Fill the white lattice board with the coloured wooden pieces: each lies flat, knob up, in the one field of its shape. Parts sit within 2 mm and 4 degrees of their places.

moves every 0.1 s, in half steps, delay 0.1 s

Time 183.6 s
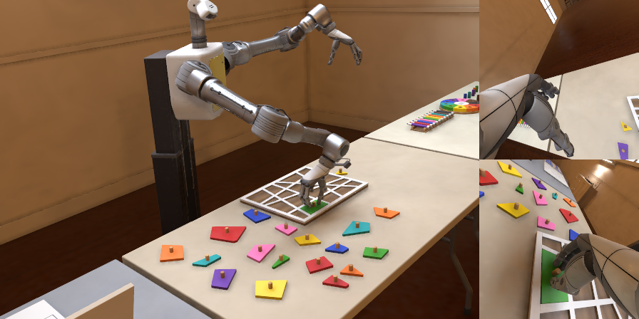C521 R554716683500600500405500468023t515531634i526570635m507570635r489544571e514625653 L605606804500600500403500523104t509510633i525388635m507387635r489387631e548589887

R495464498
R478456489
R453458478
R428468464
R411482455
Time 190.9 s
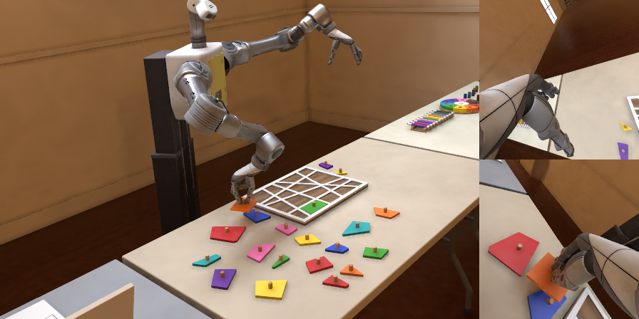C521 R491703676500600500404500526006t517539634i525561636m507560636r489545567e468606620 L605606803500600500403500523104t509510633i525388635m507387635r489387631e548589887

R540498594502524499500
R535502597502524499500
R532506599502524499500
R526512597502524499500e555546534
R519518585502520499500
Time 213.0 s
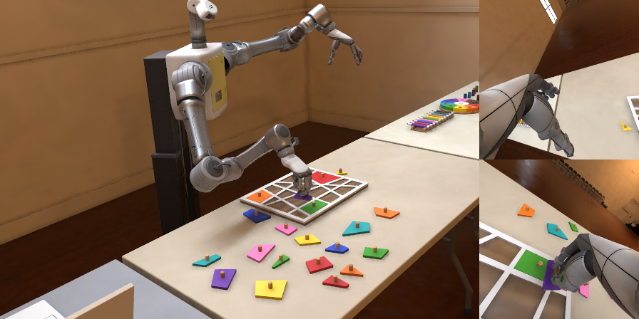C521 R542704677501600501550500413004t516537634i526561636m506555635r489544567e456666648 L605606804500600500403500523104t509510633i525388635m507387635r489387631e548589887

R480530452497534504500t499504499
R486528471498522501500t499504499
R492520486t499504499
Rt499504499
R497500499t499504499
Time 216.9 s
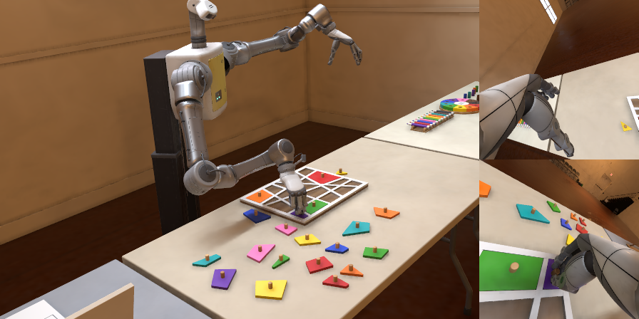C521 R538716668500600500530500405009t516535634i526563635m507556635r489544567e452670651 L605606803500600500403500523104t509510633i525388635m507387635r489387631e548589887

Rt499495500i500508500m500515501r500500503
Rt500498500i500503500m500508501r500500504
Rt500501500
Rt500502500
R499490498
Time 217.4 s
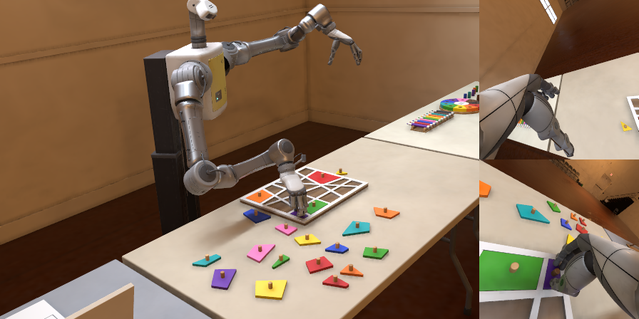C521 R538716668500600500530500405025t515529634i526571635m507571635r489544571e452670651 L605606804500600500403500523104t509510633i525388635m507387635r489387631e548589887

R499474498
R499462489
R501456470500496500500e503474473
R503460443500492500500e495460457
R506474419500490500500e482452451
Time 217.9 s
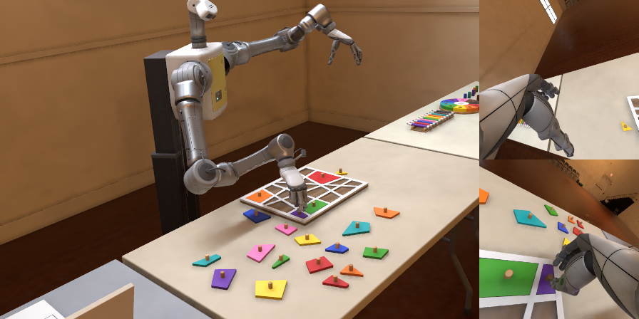C521 R539708664500600500532500405024t515531634i526571635m507571635r489544571e452664645 L605606804500600500403500523104t509510633i525388635m507387635r489387631e548589887

R506486403500488500500e475450450
R508490398500488500500e472448454
R508494398499488498500e472450458
R508496398499488498500e475452463
R507498400499488498500e480454468
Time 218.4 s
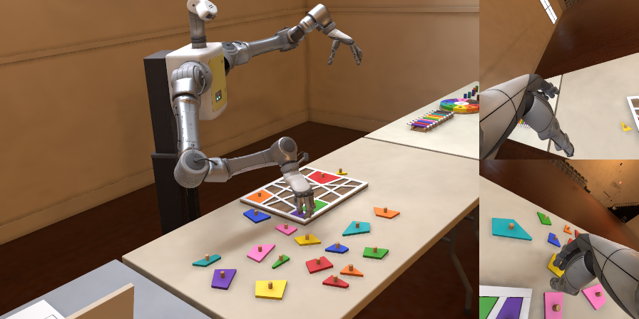C521 R541705638499600500542500409024t515531634i526571635m507571635r489544571e444651633 L605606803500600500403500523104t509510633i525388635m507387635r489387631e548589887

R507496400499488498500
R506498399499488498500
R506500399499488498500
R507504400499488498500
R509506399499488498500e508472486
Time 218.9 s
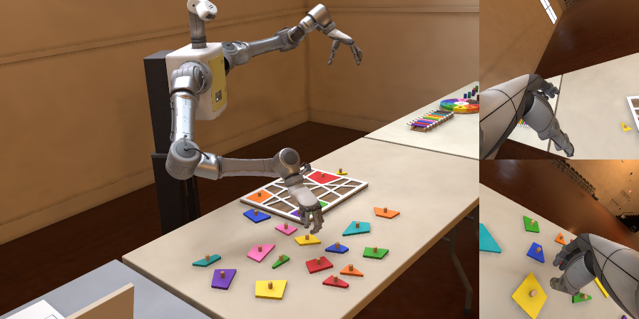C521 R543705610499600500552501415024t515531634i526571635m507571635r489544571e441641627 L604606803500600500403500523104t509510633i525388635m507387635r489387631e548589887

R506512408499490498500
R505514422499492498500
R503518443497494499500
R501520465497496499500
R499518482
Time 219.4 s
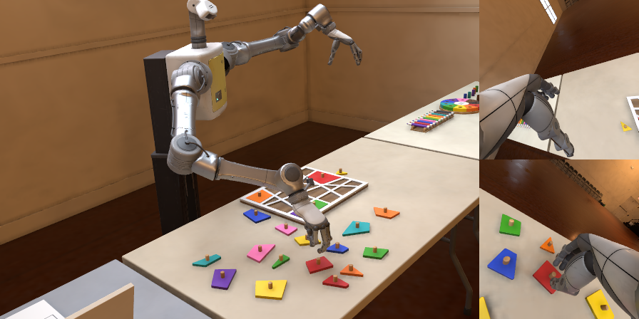C521 R545709590500600500559501419024t515531634i526571635m507571635r489544571e445638626 L605606803500600500403500523104t509510633i525388635m507387635r489387631e548589887

hold
hold
R499498503
R499498503500498500500
hold
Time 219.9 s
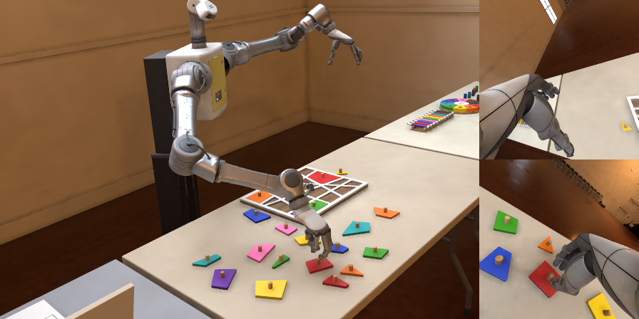C521 R545711588500600500559500420024t515531634i526571635m507571635r489544571e445639626 L604606803500600500403500523104t509510633i525388635m507387635r489387631e548589887

R498498501500500500500
R498502501t500503500i500496500m500496500
R498512501t501504500i500495500m500495500
R498520501t501504500i500495500m500494500
R498524501t501504500i500495500m500494500
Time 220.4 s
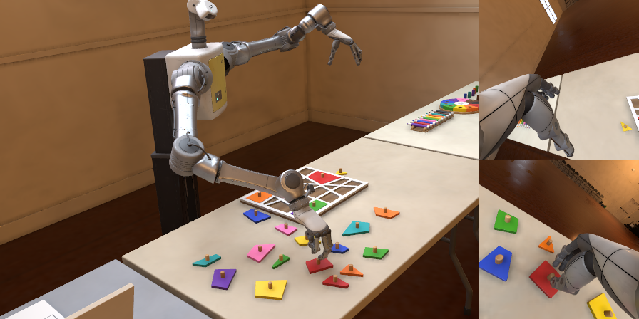C521 R545714588500600500560500420017t516534634i526567635m507567636r489544571e446640627 L604606803500600500403500523104t509510633i525388635m507387635r489387631e548589887

R499522503i500495500m500494500
R499518503t501503500i500494500m500494500
R498510501t501503501i500494500m500494500
Rt500499500i499494499m500494499
Rt500503499i499498499m499499499
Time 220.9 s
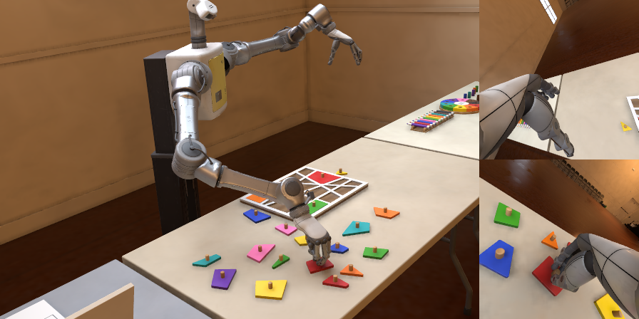C521 R546718588500600500560500420006t516537635i526560636m507559636r489544571e446643629 L605606803500600500403500523104t509510633i525388635m507387635r489387631e548589887

Rt501505498r500500498
Rr500500497
Rt500504499r500500497
Rr500500498
hold
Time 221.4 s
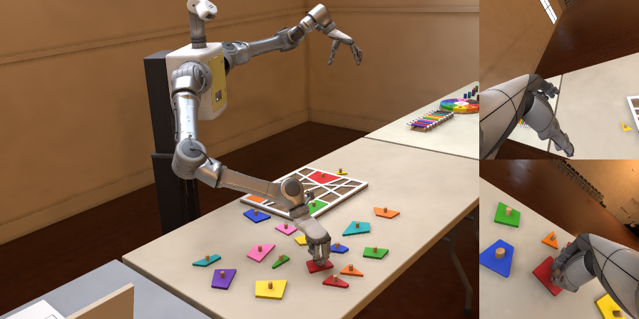C521 R545719588500600500560500420006t516537634i526560636m506558635r489544568e446643629 L605606803500600500403500523104t509510633i525388635m507387635r489387631e548589887

hold
R497494504
hold
hold
hold
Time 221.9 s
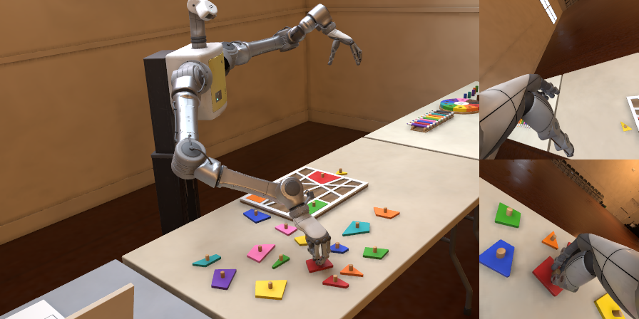C521 R545718588500600500560500420006t516537634i526560636m506558635r489544567e446643628 L604606803500600500403500523104t509510633i525388635m507387635r489387631e548589887

R499480503500498500500
R502462508500494500500
R505448525500480500500
R508446544500462500500e483452477
R512450559500448500500t499503499r500501499e485446476
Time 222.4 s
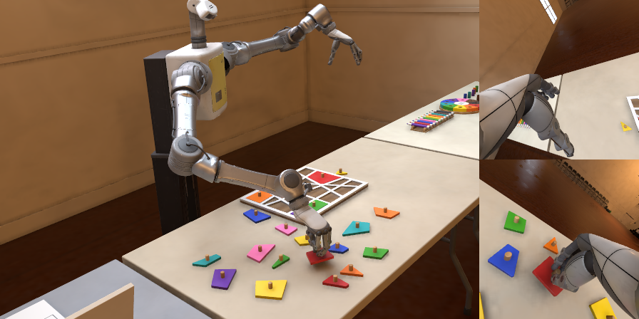C521 R546711592500600500568500427006t516537634i526560636m506558635r489544567e444639626 L605606803500600500403500523104t509510633i525388635m507387635r489387631e548589887

R513460570500438500500t499503499e492444477
R515472574502434499500t499503499
R515480574502434499500t499503499
R515488574502434499500t499503499
R516492575502434499500t499503499
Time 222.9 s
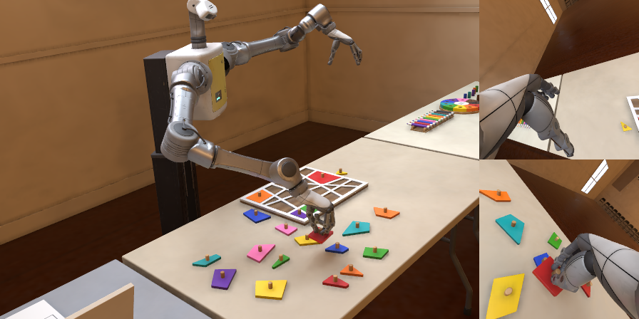C521 R551703612500600499598500481006t516537634i526560636m506558635r489545566e443623620 L604606803500600500403500523104t509510633i525388635m507387635r489387631e548589887

R517494573503434501500t499503499
R516496575503434501500t499503499
R516496575502436499500t499503499
R515496574500436500500t499503499
R517496573500434500500t498503499
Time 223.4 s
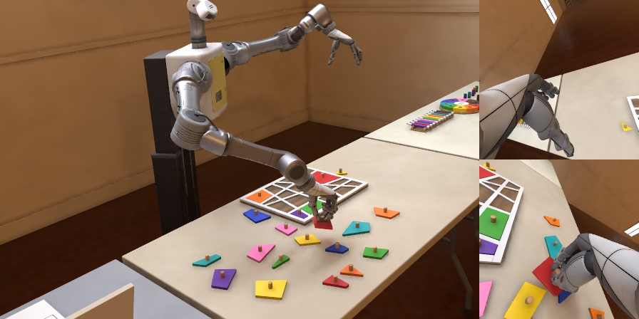C521 R555703629500600499594500534006t516537634i526560636m506558635r489545566e451615619 L605606803500600500403500523104t509510633i525388635m507387635r489387631e548589886

R517496577503432501500t498503499
R517496577503434501500t498503499
R517496577501434502500t498503499
R516496575500434500500t498503499
R516496575502434499500t498503499
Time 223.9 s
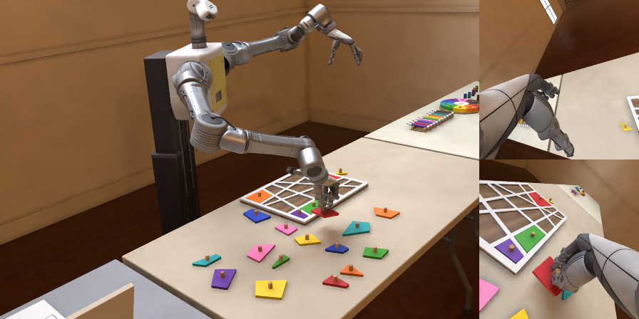C521 R560703650500600499552500585006t516537634i526560636m506558635r489545566e468621623 L605606803500600500403500523104t509510633i525388635m507387635r489387631e548589887

R516496575501434502500t498503499
R518496574501434502500t498503500
R518498574500434500500t498503500e589518545
R516498575500436500500t498503499
R515498574498436501500t499503499i499497499
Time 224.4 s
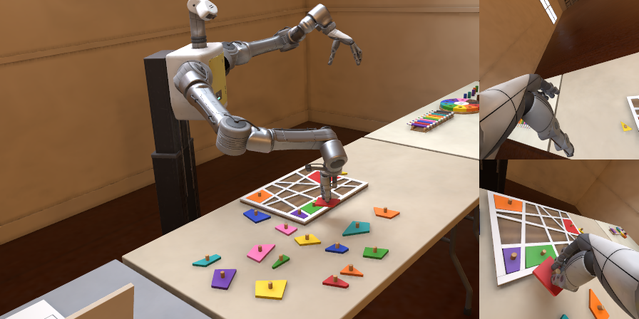C521 R565703670501600500494500600006t516537634i526560636m506558635r489545566e488626633 L605606803500600500403500523104t509510633i525388635m507387635r489387631e548589887

R515498574498434501500t499503499
R515500574500434500500t498503499
R515504574501436502500t498503499
R514508572498436501500t498503499
R516510571498438501500t498503499e578504583
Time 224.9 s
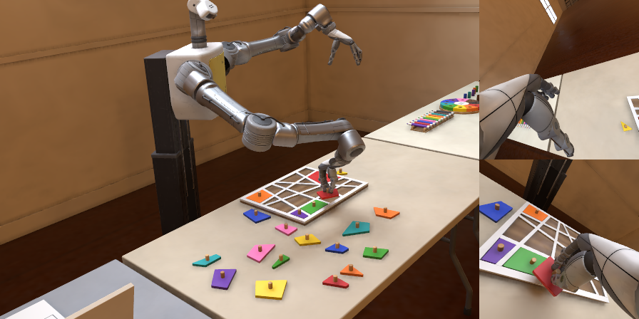C521 R570704689500600500438500578006t516537634i526560636m506558635r489545566e508630649 L605606803500600500403500523104t509510633i525388635m507387635r489387631e548589887

R512514564500444500500t498503499e566504578
R510518552500454500500t498503499e553506571
R506522536499468498500t499503499
R503522521499480498500t499503499
R500514509500490500500t498503499
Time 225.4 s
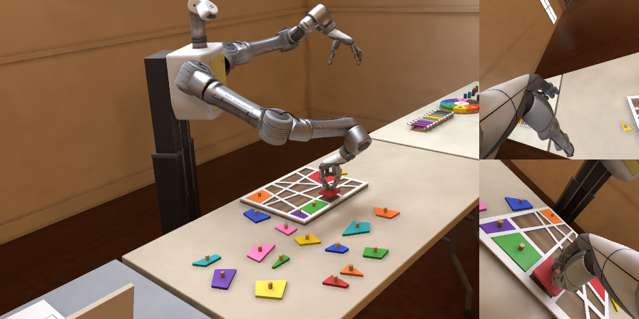C521 R573710702500600500413500550006t516537634i526560636m506558635r489545566e520632665 L605606804500600500403500523104t509510633i525388635m507387635r489387631e548589887

Rt498503499
Rt498503499
Rt498503499
Rt498503499
Rt498503499
R496500497t498503499
Rt498503499
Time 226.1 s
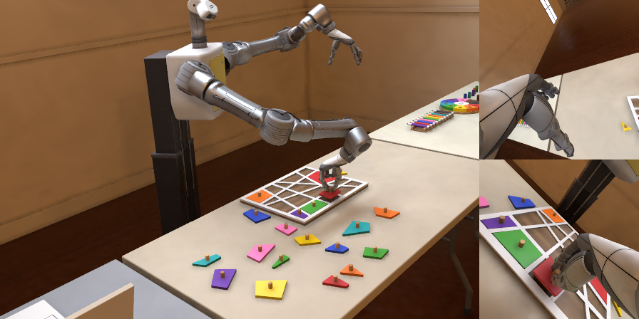C521 R573710702500600500413500549006t516537634i526560636m506558635r489545566e520632666 L605606804500600500403500523104t509510633i525388635m507387635r489387631e548589887

Rt498503499
Rt498503499
Rt498503499
Rt498503499
R495500498496500500500t498503499
R495502498490498499500t498503499
R496504500487498501500t498503499
R496504502485498501500t498503499
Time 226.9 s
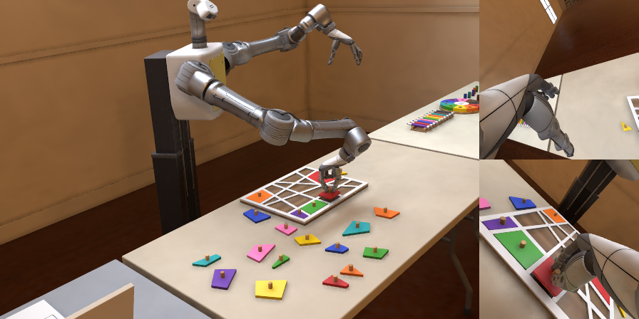C521 R572711701500600496412502548006t516537634i526560636m506558635r489545566e521632667 L605606804500600500403500523104t509510633i525388635m507387635r489387631e548589887

R496504502487500501500t498503499
R496506502491500500500t498503499
R497506504t498503499
R498504505t498503500
R497506504504500498500t498503500
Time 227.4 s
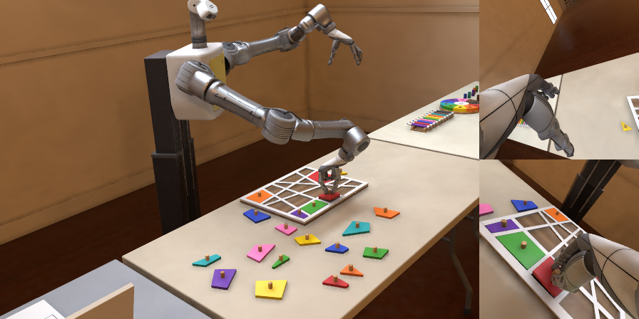C521 R572713702499599487412505547006t516537634i526560636m506558635r489545566e522633669 L605606804500600500403500523104t509510633i525388635m507387635r489387631e548589887

R497508499511500499500t498504499
R496508493517500498500t499504499
R497508490517500498500t499504499
R495508491513500499500t499504499
Rt498503499
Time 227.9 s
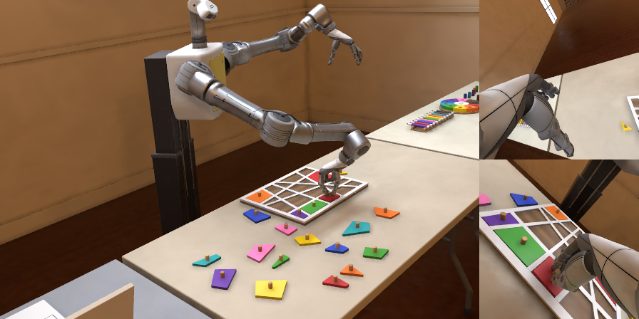C521 R572715702500600497412501548006t516537634i526560636m506558635r489545566e520634668 L605606804500600500403500523104t509510633i525388635m507387635r489387631e548589887

R497498499502500499500t498503499
Rt498503499
Rt499504499
Rt499502500i500499500
Rt500499500i500499500
Ri500501500m500501500
hold
Rt500499500i500502500m500502500
Rt500498500i500502500m500502500
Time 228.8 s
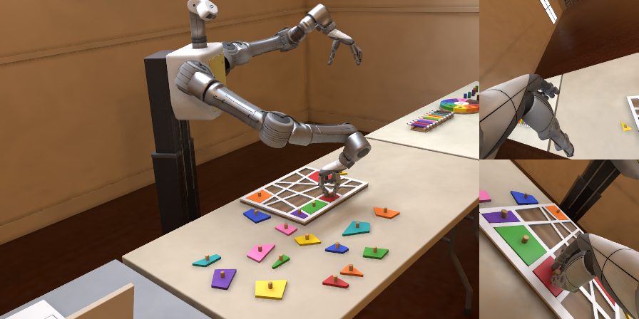C521 R572716701500600500412500548008t516535634i526561636m506560635r489545566e520635667 L605606804500600500403500523104t509510633i525388635m507387635r489387631e548589887

Rt499494500i500506500m500505500
Rt499492500i500509500m500510500r500499502
Rt499495500r500499504
hold
Rr500500503
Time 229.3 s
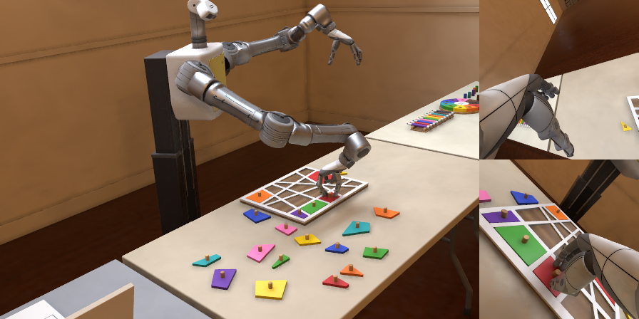C521 R572716701500600500412500548025t515528634i526570636m506570635r489544570e520635667 L605606804500600500403500523104t509510633i525388635m507387635r489387631e548589887

hold
R497490499
R497474499
R492460489t500501500
R481454469500502500500t500502500
R469460444500504500500t500502500
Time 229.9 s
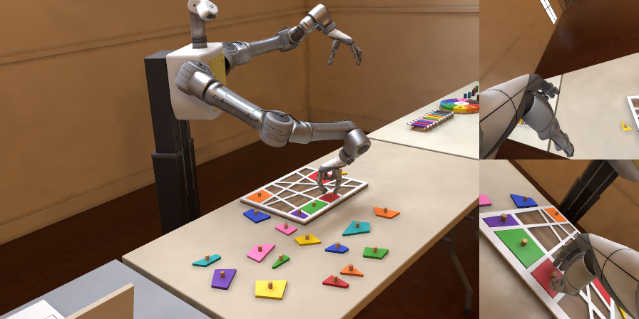C521 R571710700500600500412500548025t515529634i526570636m506570635r489544571e518632661 L605606804500600500403500523104t509510633i525388635m507387635r489387631e548589887

R457474421501506502500t500502500e461478437
R450486409501506502500
R450492404500506500500
R448496405500508500500
R448498405501508502500
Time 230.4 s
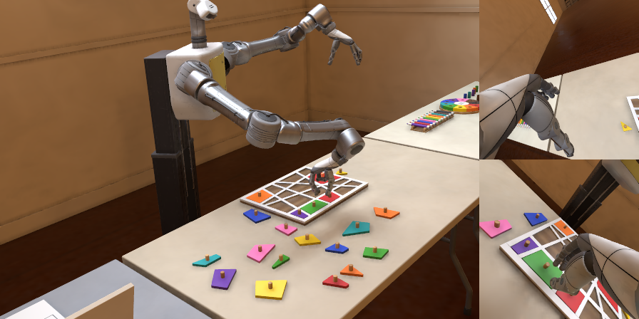C521 R560705678501600500415501552023t515531634i526570636m506570635r489544571e503627643 L605606803500600500403500523104t509510633i525388635m507387635r489387631e548589887

R448500405501506502500e451484456
R449500407500506500500
R449498407498506501500
R448498405498508501500
R448498405500508500500
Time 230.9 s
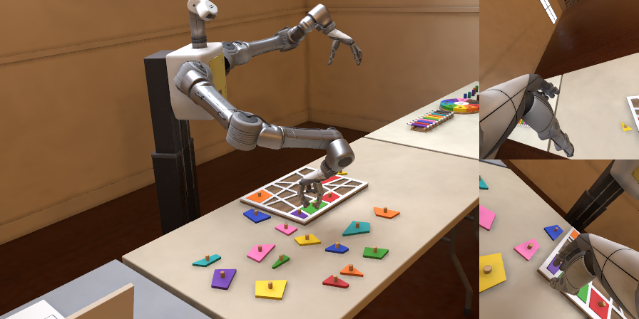C521 R546705653500600500418500558023t515531634i526570636m506570635r489544571e488623631 L605606803500600500403500523104t509510633i525388635m507387635r489387631e548589887

R449498407500506500500
R450498409498506501500e466482480
R450498409498506501500e472484483
R449498407500506500500e472488486
R449500407500506500500e476494490
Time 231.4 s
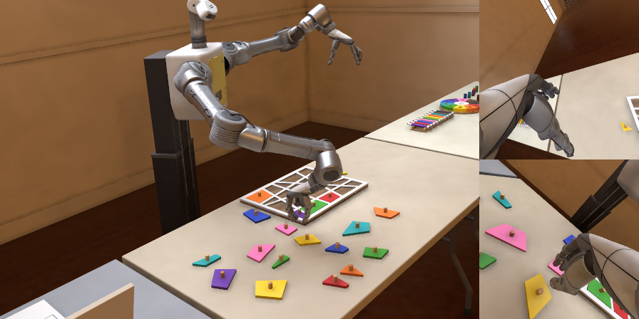C521 R534705629500600500422500562023t515531634i526570636m506570635r489544571e479619626 L604606803500600500403500523104t509510633i525388635m507387635r489387631e548589887

R449502407498508501500e483498494
R450506409498506501500e490504499
R452510417498506501500e501510502
R460514431
R470518450497504499500
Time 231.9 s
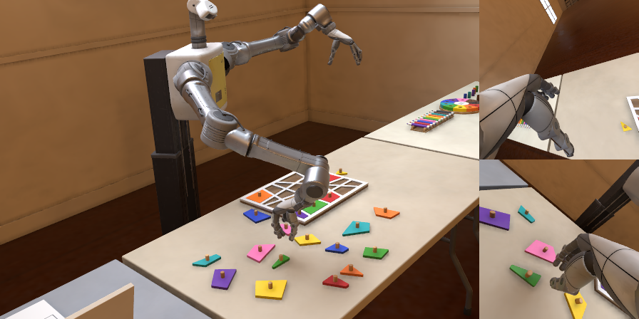C521 R520707603500600501426499568023t515531634i526570636m506570635r489544571e473619624 L604606803500600500403500523104t509510633i525388635m507387635r489387631e548589887

R482520467
R489516483
R495508496
hold
hold
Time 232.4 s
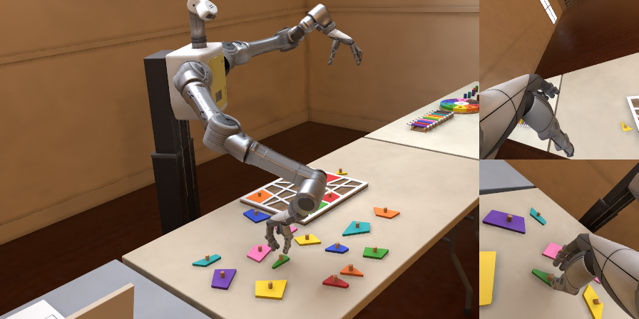C521 R516711596500600500427500569023t515531634i526570636m506570635r489544571e475622625 L605606803500600500403500523104t509510633i525388635m507387635r489387631e548589887

hold
hold
hold
R500496504
R499496507
R498496505
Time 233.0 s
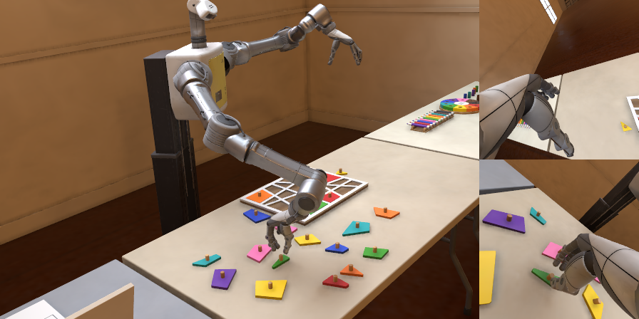C521 R517711596500600500427500568023t515531634i526570636m506570635r489544571e475622625 L605606803500600500403500523104t509510633i525388635m507387635r489387631e548589887

hold
hold
R499508503t501504500i500496500m500497500
R499518503t501505500i500494500m500495500
R499526503t501505500i500494500
R498526501t501505500i500494500m501495500
